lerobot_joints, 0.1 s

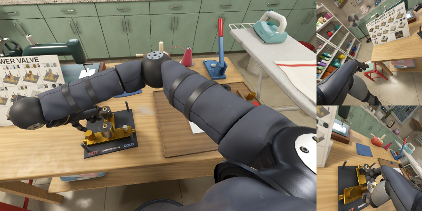R joints 85 -1 -94 86 61 -115 139, 504 32 134, 0 0 -100, 55 -83 0, 40, tips 15 19 124, 24 74 125, 7 75 125, -10 40 66, -21 40 59. L joints -38 62 86 133 86 -104 23, 292 467 313, 0 0 -100, -98 -18 0, 96, tips 15 12 123, 21 -106 124, 4 -106 125, -13 -107 122, -28 -104 102. Torso joints 647. Base. Head -30 50. Camera 117 -37 594, 56 -32 -77, -50 -87 0
{"right_j1.pos": 84.5, "right_j2.pos": -1.2, "right_j3.pos": -94.2, "right_j4.pos": 85.7, "right_j5.pos": 61.4, "right_j6.pos": -115.0, "right_j7.pos": 139.4, "right_grip.pos": 42, "right_thumb_x.pos": 15.4, "right_thumb_y.pos": 19.3, "right_thumb_z.pos": 124.0, "right_index_x.pos": 24.1, "right_index_y.pos": 74.4, "right_index_z.pos": 125.1, "right_middle_x.pos": 6.8, "right_middle_y.pos": 74.7, "right_middle_z.pos": 124.9, "right_ring_x.pos": -9.8, "right_ring_y.pos": 40.0, "right_ring_z.pos": 65.7, "right_little_x.pos": -21.0, "right_little_y.pos": 39.6, "right_little_z.pos": 59.3, "left_j1.pos": -37.9, "left_j2.pos": 62.3, "left_j3.pos": 86.3, "left_j4.pos": 133.4, "left_j5.pos": 85.5, "left_j6.pos": -104.1, "left_j7.pos": 23.2, "left_grip.pos": 100, "left_thumb_x.pos": 15.1, "left_thumb_y.pos": 12.1, "left_thumb_z.pos": 123.1, "left_index_x.pos": 21.1, "left_index_y.pos": -105.7, "left_index_z.pos": 124.2, "left_middle_x.pos": 4.0, "left_middle_y.pos": -106.2, "left_middle_z.pos": 125.3, "left_ring_x.pos": -12.5, "left_ring_y.pos": -106.9, "left_ring_z.pos": 121.6, "left_little_x.pos": -28.1, "left_little_y.pos": -104.4, "left_little_z.pos": 102.2, "t1.pos": 646.6, "forward.pos": 0.0, "left.pos": 0.0, "turn_left.pos": 0.0, "pan.pos": -30.1, "tilt.pos": 50.1}

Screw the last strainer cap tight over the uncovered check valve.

{"right_j1.pos": 90.2, "right_j2.pos": 6.8, "right_j3.pos": -99.4, "right_j4.pos": 96.0, "right_j5.pos": 68.7, "right_j6.pos": -112.0, "right_j7.pos": 145.3, "right_grip.pos": 42, "right_thumb_x.pos": 15.5, "right_thumb_y.pos": 19.1, "right_thumb_z.pos": 124.0, "right_index_x.pos": 24.1, "right_index_y.pos": 74.5, "right_index_z.pos": 125.1, "right_middle_x.pos": 6.7, "right_middle_y.pos": 74.8, "right_middle_z.pos": 124.9, "right_ring_x.pos": -9.9, "right_ring_y.pos": 39.9, "right_ring_z.pos": 65.7, "right_little_x.pos": -20.8, "right_little_y.pos": 39.6, "right_little_z.pos": 59.3, "left_j1.pos": -38.1, "left_j2.pos": 62.1, "left_j3.pos": 86.1, "left_j4.pos": 133.5, "left_j5.pos": 85.3, "left_j6.pos": -103.9, "left_j7.pos": 23.0, "left_grip.pos": 100, "left_thumb_x.pos": 15.0, "left_thumb_y.pos": 12.0, "left_thumb_z.pos": 123.1, "left_index_x.pos": 21.1, "left_index_y.pos": -105.7, "left_index_z.pos": 124.2, "left_middle_x.pos": 4.0, "left_middle_y.pos": -106.2, "left_middle_z.pos": 125.3, "left_ring_x.pos": -12.6, "left_ring_y.pos": -106.9, "left_ring_z.pos": 121.5, "left_little_x.pos": -28.2, "left_little_y.pos": -104.4, "left_little_z.pos": 102.2, "t1.pos": 648.2, "forward.pos": 0.1, "left.pos": 0.0, "turn_left.pos": 0.0, "pan.pos": -30.0, "tilt.pos": 50.1}
